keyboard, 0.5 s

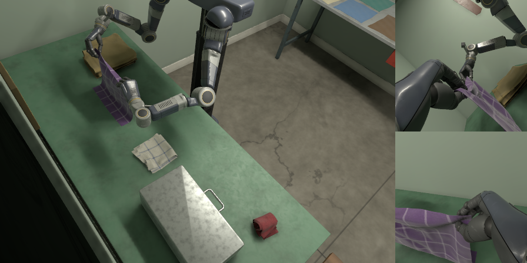R -416 996 1180, 28 74 -61, -78 -19 -59, 0, tips 16 47 121, 22 56 125, 4 56 124, -12 53 122, -27 54 109. L -246 996 973, -53 55 64, 9 79 -61, 0, tips 13 -48 122, 20 -55 125, 4 -56 125, -13 -50 122, -27 -52 109. Base. Camera 2041, 8 80 59, 100 -10 0

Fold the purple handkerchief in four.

R> d26 f29 w22 k1 j2 L> d26 f28 w22 k2 e1
